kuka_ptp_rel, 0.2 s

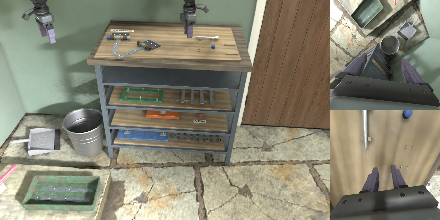R joints -4 28 -7 81 -60 -58 -54, 342 -346 914, 0 0 -100, -87 -49 0, 36. L joints -57 3 17 114 -28 -55 -18, 54 328 938, 0 0 -100, 57 82 0, 94. Torso joints 726. Base. Camera -1191 -626 1590, 76 20 -61, 26 -97 0

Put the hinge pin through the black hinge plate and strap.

R: PTP_REL {A1 5.34, A2 1.28, A3 2.79, A4 -8.79, A5 -0.14, A6 2.42, A7 -1.36}
L: PTP_REL {A1 0.07, A2 0.05, A3 -0.04, A4 -0.17, A5 0.11, A6 0.08, A7 -0.07}
SET_torso({t1 0.9})
